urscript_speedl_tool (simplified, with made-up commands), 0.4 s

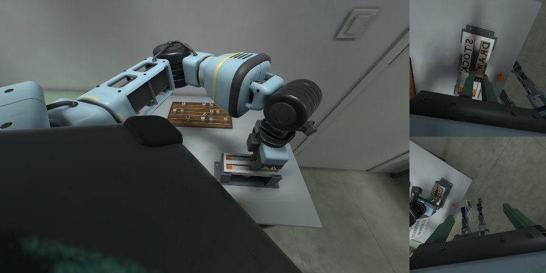R 315 85 -15, 0 100 0, 65 0 -76, 110. L 150 359 191, 0 100 0, -7 0 -100, 17. Base. Head 50 51. Camera 479, 0 78 63, 100 0 0

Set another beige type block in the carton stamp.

right: speedl(in_tool([0.000, 0.000, 0.000, 0.00, 0.00, 0.00]), a=5)
right: rq_move(0)
left: speedl(in_tool([0.001, 0.001, 0.011, 0.00, 0.00, 0.00]), a=5)
left: rq_move(255)
set_base([0.000, 0.000, 0.000])
set_head([0.00, 0.00])
